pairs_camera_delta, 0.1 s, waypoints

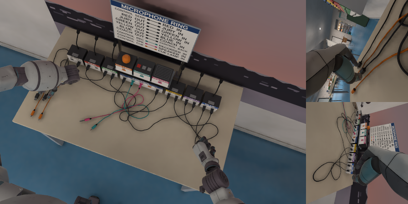R 273 210 1289, 49 -19 85, -65 -73 21, 11, tips 21 35 153, 23 80 155, 9 54 92. L -616 -47 1501, -41 71 57, 89 44 9, 16, tips 22 -32 153, 23 -83 154, 8 -54 93. Base. Camera 1477, 7 -34 -94

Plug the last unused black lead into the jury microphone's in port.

R: position x=+0 y=+0 z=-1 rotation rx=+0.2 ry=-0.5 rz=-0.3 grip=-1 thumb thumb_x=-1 thumb_y=+0 thumb_z=+0 index index_x=+0 index_y=+0 index_z=+0 middle middle_x=+0 middle_y=+0 middle_z=+0 | L: position x=-2 y=-1 z=+4 rotation rx=-0.1 ry=+0.7 rz=+1.9 grip=+1 thumb thumb_x=+0 thumb_y=+0 thumb_z=+0 index index_x=+0 index_y=+0 index_z=+0 middle middle_x=+0 middle_y=+0 middle_z=-1 | base forward=+0 left=+0 turn_left=+0.0
